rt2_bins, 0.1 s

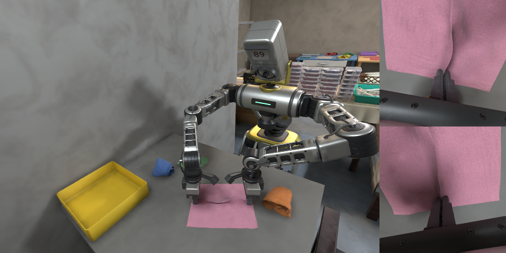R 565 -60 13, 0 0 -100, 80 59 0, 2. L 432 111 13, 0 1 -100, -80 -60 0, 2. Base. Camera 943 330 637, -63 -63 -45, -68 73 -8

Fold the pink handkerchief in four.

0 128 128 132 128 128 128 247 128 128 132 128 128 128 247 128 128 128
